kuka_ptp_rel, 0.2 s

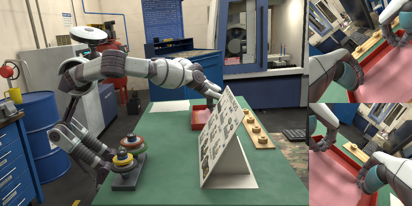R joints -39 131 53 88 77 -39 46, 889 -338 53, 0 0 -100, 100 5 0, 0, tips 22 51 150, 30 69 153, 6 68 152. L joints 116 11 -89 72 57 -63 51, 906 -151 52, 0 0 -100, -96 29 0, 0, tips 22 -52 150, 30 -71 153, 6 -70 152. Torso joints 388. Base. Camera 668 -1687 546, -9 96 -28, 99 6 -11

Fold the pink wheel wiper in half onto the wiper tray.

L: PTP_REL {A1 -0.03, A2 -0.09, A3 0.01, A4 -0.19, A5 0.01, A6 0.05, A7 -0.10}
